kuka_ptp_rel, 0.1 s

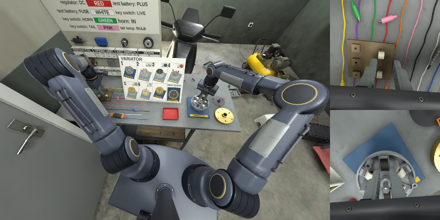R joints 2 51 31 79 -45 70 59, 541 -88 96, 0 0 -100, -29 -96 0, 17. L joints 36 31 -12 74 -8 61 -115, 403 584 92, 0 0 -100, -95 -31 0, 28. Torso joints 528. Base. Head 17 59. Camera 39 21 676, 50 15 -85, 29 -96 0

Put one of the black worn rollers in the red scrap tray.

R: PTP_REL {A1 0.04, A2 0.21, A3 -0.14, A4 0.08, A5 -0.12, A6 -0.31, A7 0.05}
